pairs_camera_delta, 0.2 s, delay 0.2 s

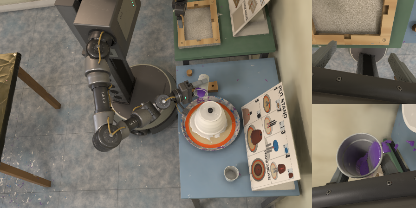R 223 -85 1432, 93 -36 10, 12 55 83, 54. L 142 -459 1657, 16 40 90, -21 91 -36, 110. Camera 1549, -16 -40 -90

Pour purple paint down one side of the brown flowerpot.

R: position x=-9 y=+12 z=-6 rotation rx=+2.3 ry=+0.2 rz=-0.4 grip=-5 | L: position x=+0 y=+0 z=+0
